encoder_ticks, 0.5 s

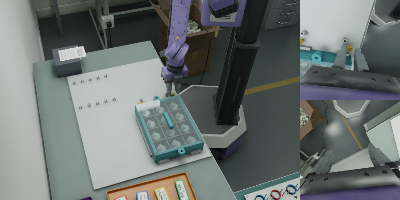R joints 156 28 54 127 -17 -79 90, 330 -75 273, 0 0 -100, 0 100 0, 94. L joints 153 17 -43 140 39 -13 34, 242 435 56, 0 0 -100, -93 -37 0, 25. Torso joints 719. Base. Camera 295 1407 1036, 3 -68 -73, -100 -5 1
3825,2369,2661,3488,1859,1147,3077,94,3794,2239,1559,3644,2495,1898,2436,25,719,0,0,2048

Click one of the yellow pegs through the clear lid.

3825,2369,2661,3488,1858,1147,3077,94,3772,2288,1575,3631,2486,1946,2413,25,719,0,0,2048
